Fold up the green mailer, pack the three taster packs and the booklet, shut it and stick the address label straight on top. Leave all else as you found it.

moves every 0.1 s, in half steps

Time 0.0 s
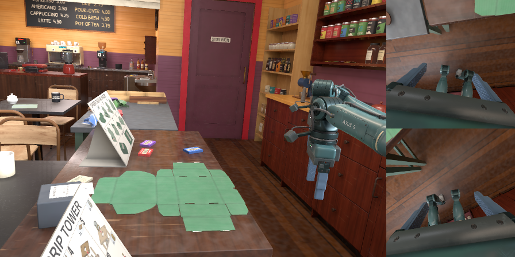C513 R614571500501600500519500598110e655528562 L590579434501600500520500598110e611534363

hold
R500496500 L500496500
R500488500e500488500 L500488500e500488500
R500476500e500476500 L500476500e500476500
R500466500e500464500 L500466500e500464500
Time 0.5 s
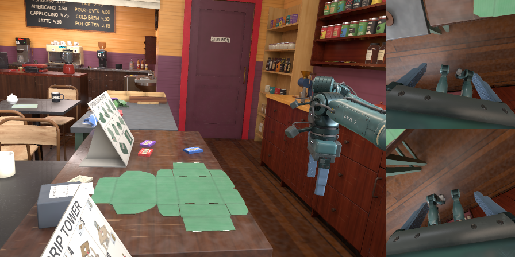C513 R614567500501600500519500598110e655525562 L590575434501600500520500598110e611532363

R500456500e500458500 L500458500e500458500
R500448500e500454498 L500448500e500454502
R500452500e500456498 L500452500e500456502
R500458500e500460500 L500458500e500460500
R500460500e500460500 L500460500e500460500
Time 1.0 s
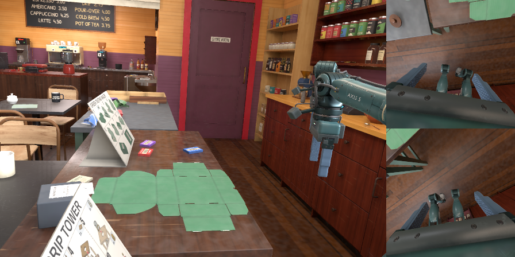C513 R614554500501600500519500598110e655514562 L590563434501600500520500598110e611520363

R500460500e500460500 L500458500e500460500
R500462500e500460500 L500462500e500460500
R500460500e500460500 L500460500e500460500
R500462500e500460500 L500462500e500460500
R500460500e500460500 L500460500e500460500
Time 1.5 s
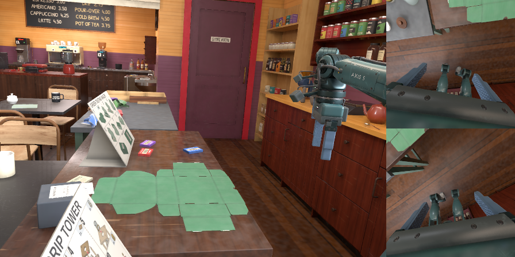C513 R614544500501600500519500598110e655503562 L590552434501600500520500598110e611509363

R500460500e500460500 L500460500e500460500
R500460500e500460500 L500460500e500460500
R500462500e500462500 L500462500e500462500
R500464500e500462500 L500464500e500462500
R500462500e500462500 L500462500e500462500
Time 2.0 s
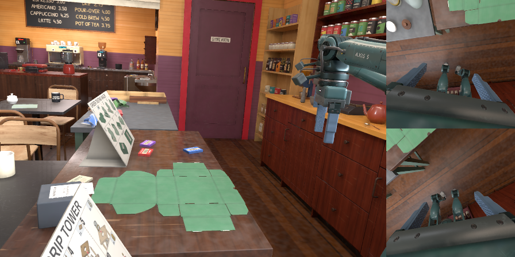C513 R614533500501600500519500598110e655492562 L590541434501600500520500598110e611499363

R500462500e500462500 L500462500e500462500
R500464500e500462500 L500464500e500462500
R500470500e499464502 L500470500e500464498
R500480500e499472502 L500480500e500472498
L500492500
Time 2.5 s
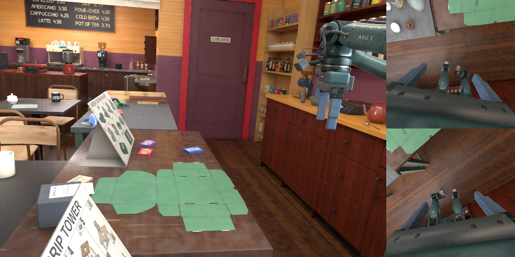C513 R614526500501600500519500598110e655483562 L590534434501600500520500598110e611489363

hold
R500498500
hold
hold
hold
B503498502
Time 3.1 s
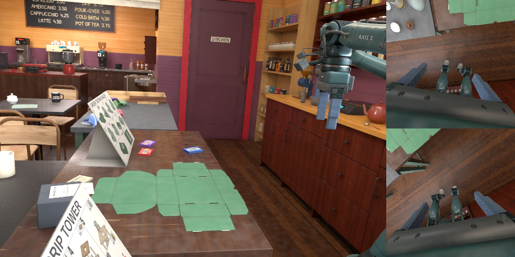C513 R614525500501600500519500598110e655482562 L590534434501600500520500598110e611489363

B509494505
B515488508
B521484511
B527480515
B532476518
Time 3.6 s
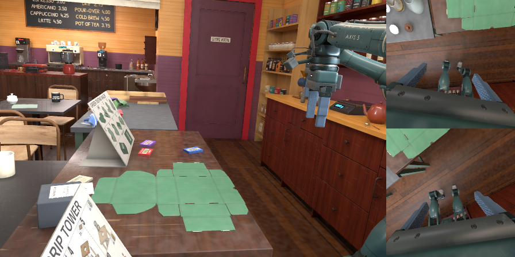C513 R605525505501600500516500599110e644482569 L583534439501600500516500599110e606489368

B536473521
B540471523
B545468525
B547466526
B549464527
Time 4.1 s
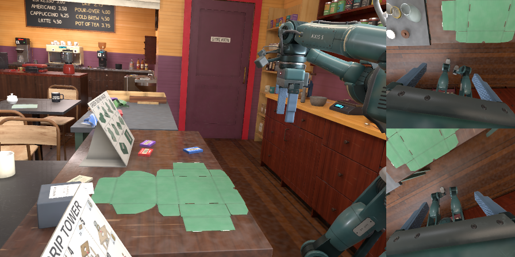C513 R581525516501600500507500600110e614482583 L565534448501600500508500600110e594489380

B549464527
B550464528
B550464528
B549465527
R500500500 B547466526
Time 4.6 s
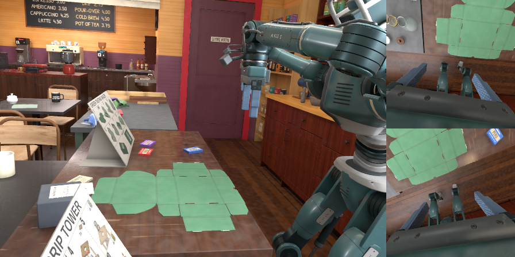C513 R551525527501600500497500600110e577482597 L542534458501600500497500600110e579489393

B543468524
B540470522
B536473520
B531477518
B526481515
